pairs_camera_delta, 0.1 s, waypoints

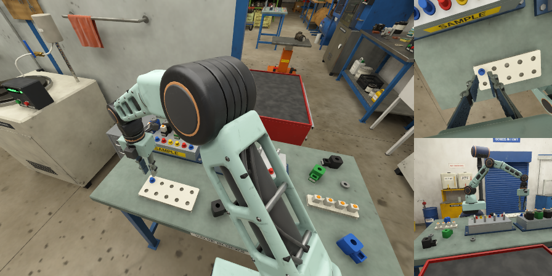R -229 127 660, 1 73 69, 96 19 -22, 28. Base. Head 17 44. Camera 640, 0 -72 -69

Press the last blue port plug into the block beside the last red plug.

position x=-5 y=+15 z=+16 rotation rx=+0.5 ry=-0.5 rz=+0.5 | base forward=+0 left=+0 turn_left=+0.0 | head pan=+0.3 tilt=-0.3
